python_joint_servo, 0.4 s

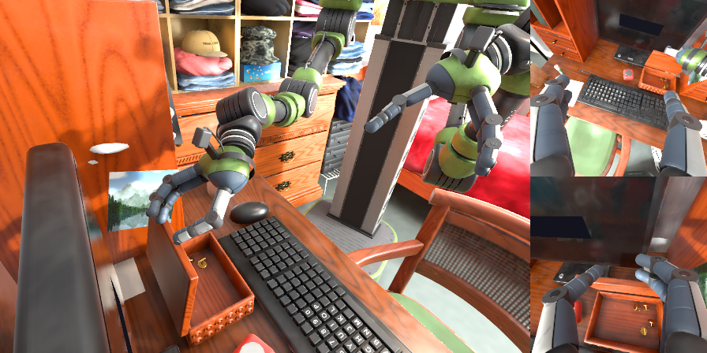R joints -13 59 48 32 -45 76, 950 -18 215, 88 -11 -47, -12 -99 0, 45, tips 0 -31 145, 12 32 146, -12 31 146. L joints 12 46 114 55 -107 98, 697 232 352, 78 -5 -62, -6 -100 0, 126, tips 0 75 145, 12 -74 147, -12 -74 147. Torso joints 435. Camera 1116 263 510, -68 -48 -56, -62 79 7
right.servo_j([-0.231, 1.031, 0.841, 0.551, -0.778, 1.333])
right.gripper.move(0.045)
right.move_thumb(0.000, -0.031, 0.145)
right.move_index(0.012, 0.032, 0.146)
right.move_middle(-0.012, 0.031, 0.146)
left.servo_j([0.204, 0.803, 1.983, 0.954, -1.874, 1.706])
left.gripper.move(0.126)
left.move_thumb(0.000, 0.075, 0.145)
left.move_index(0.012, -0.074, 0.147)
left.move_middle(-0.012, -0.074, 0.147)
torso.move(0.435)

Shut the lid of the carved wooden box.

right.servo_j([-0.223, 1.178, 0.507, 0.631, -0.601, 1.218])
right.gripper.move(0.050)
right.move_thumb(0.000, -0.034, 0.146)
right.move_index(0.012, 0.033, 0.147)
right.move_middle(-0.012, 0.033, 0.147)
left.servo_j([0.204, 0.804, 1.984, 0.955, -1.875, 1.707])
